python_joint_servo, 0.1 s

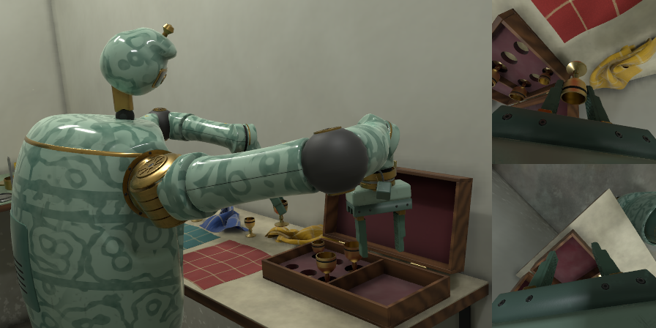R joints 128 63 -116 112 131 -102 6, 465 -327 173, 1 -2 -100, -95 32 -2, 60. L joints 105 47 -99 116 95 -75 60, 524 143 136, 36 -24 -90, 57 82 1, 37. Torso joints 263. Base. Camera -231 -1178 586, 44 87 -21, 88 -46 -8
right.servo_j([2.238, 1.098, -2.030, 1.953, 2.283, -1.776, 0.107])
right.gripper.move(0.060)
left.servo_j([1.838, 0.817, -1.723, 2.032, 1.662, -1.313, 1.053])
left.gripper.move(0.037)
torso.move(0.263)
base.move(0.000, 0.000, 0.000)

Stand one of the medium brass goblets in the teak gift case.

right.servo_j([2.238, 1.098, -2.030, 1.953, 2.283, -1.775, 0.106])
left.servo_j([1.828, 0.719, -1.709, 2.015, 1.662, -1.307, 1.055])
left.gripper.move(0.033)
